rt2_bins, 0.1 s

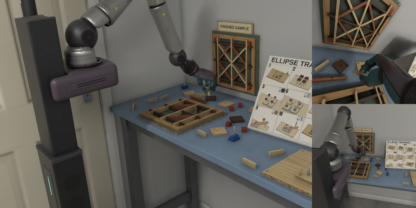R 617 -50 962, 21 12 -97, 86 -50 13, 3, tips 15 38 124, 23 56 125, 6 56 125, -10 42 56, -22 42 51. Base. Camera -475 -1225 1508, 53 78 -35, 81 -59 -8

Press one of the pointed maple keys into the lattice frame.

0 114 138 127 129 130 118 255 128 128 128 128 128 128 128 128 128 128 128 128 128 128 128 128 128 128
